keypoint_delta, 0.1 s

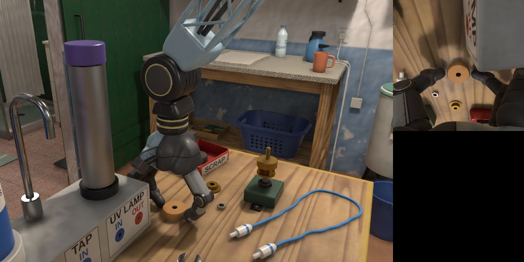R -40 414 588, 0 100 -1, -79 1 62, 57, tips 0 -41 165, 30 125 157, 0 39 167, -30 124 157. Camera 429, 1 38 93, 100 -2 0

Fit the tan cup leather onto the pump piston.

R500503500496500503503500497t500500500i500500500m500500500r500500500
